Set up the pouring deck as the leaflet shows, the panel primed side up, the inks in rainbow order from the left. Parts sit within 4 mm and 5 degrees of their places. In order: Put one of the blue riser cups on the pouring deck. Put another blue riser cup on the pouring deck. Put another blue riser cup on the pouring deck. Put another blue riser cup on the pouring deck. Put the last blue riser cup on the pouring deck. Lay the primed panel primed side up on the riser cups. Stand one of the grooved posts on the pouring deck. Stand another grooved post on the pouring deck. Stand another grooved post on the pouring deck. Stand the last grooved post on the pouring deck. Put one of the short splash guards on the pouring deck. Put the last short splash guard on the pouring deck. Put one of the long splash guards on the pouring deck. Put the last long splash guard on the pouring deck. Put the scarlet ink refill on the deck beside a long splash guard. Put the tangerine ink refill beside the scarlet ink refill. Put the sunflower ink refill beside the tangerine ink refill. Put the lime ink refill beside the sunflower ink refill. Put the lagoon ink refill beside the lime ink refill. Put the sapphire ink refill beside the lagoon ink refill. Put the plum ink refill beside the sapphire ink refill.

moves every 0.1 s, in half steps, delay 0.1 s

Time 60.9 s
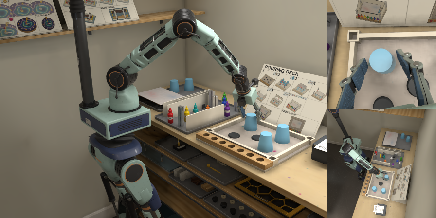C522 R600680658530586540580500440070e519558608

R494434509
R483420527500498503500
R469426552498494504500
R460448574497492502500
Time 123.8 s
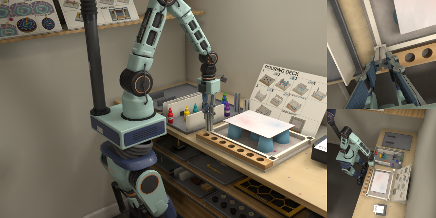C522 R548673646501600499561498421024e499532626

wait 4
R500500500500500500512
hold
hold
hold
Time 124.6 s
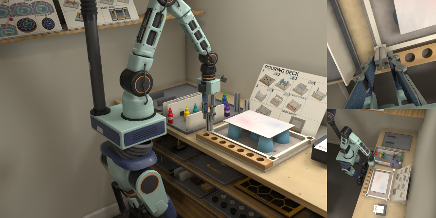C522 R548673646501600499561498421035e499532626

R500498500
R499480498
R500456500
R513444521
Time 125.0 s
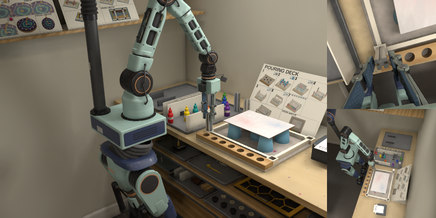C522 R548671646501600499561498421036e498531625

R530446548502500499500
R542464568503500498500
R551480579503500498500
R553492585503500498500
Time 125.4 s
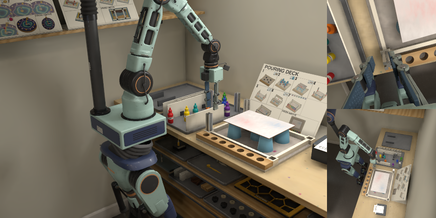C522 R553660655503600500561498421036e495530625

R555496589505500496500
R554498584505500494500
R553498583505498494500
R554500584505498494500
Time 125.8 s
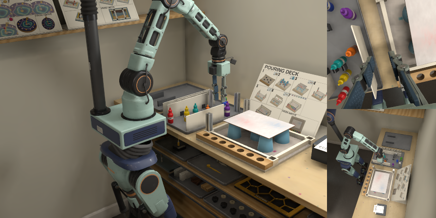C522 R565659674505600502561499421036e503536634

R554500584506500495500
R554500584508500494500
R555500586507500492500
R554502584505500494500
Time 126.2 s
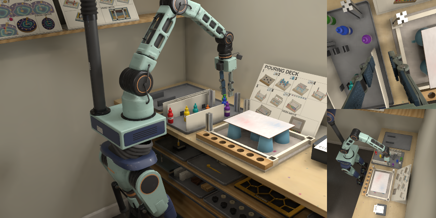C522 R576659690508600505562500421036e511544643

R554504584505500494500
R553506583505500494500
R551508579505498494500
R541516562
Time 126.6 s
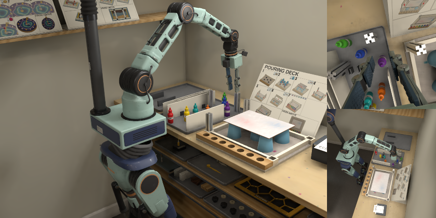C522 R589659711512599509562500421036e518555654

R526524538503500498500
R512518516
hold
R500500500
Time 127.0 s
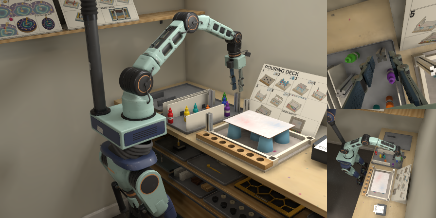C522 R595663720513599510562500421036e523565659

hold
hold
R500510500
R500524500
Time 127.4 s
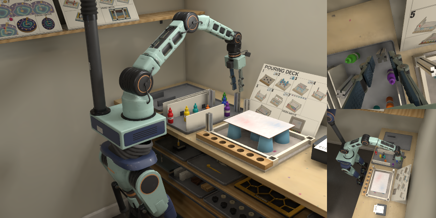C522 R595664720514598511562500422036e523565659

R501536502
R501538502
R500534500
R499530498
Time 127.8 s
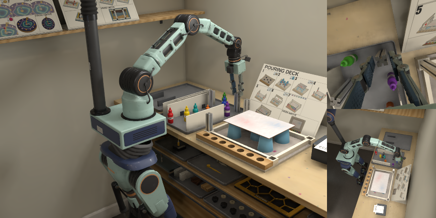C522 R595671721514598511562500422036e524567660

R500520500
R500508500
hold
hold
R500500500500500500476
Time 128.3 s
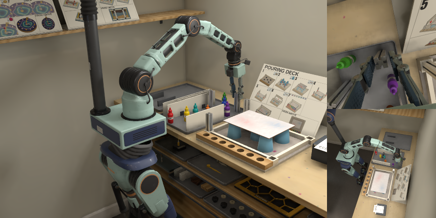C522 R595675720514598511562500422036e525569661

hold
hold
hold
R500498500
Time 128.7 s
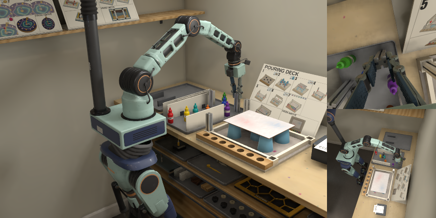C522 R595675720514598511562500422024e525569661

R500476500
R500448500
R498420494
R495404486
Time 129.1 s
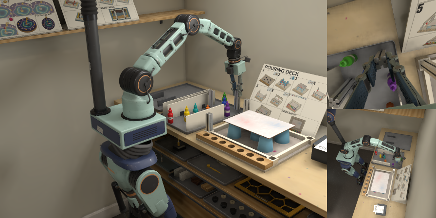C522 R595669720514598511562500422024e524567660

R486404468
R477416445
R470442422
R466470406
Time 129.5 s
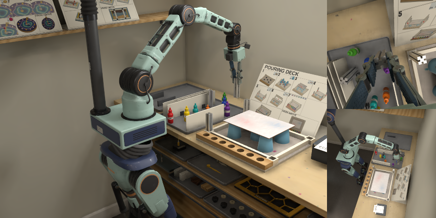C522 R593652716514598511562500422024e518554652

R473490396
R482496391
R494500390
R501500390
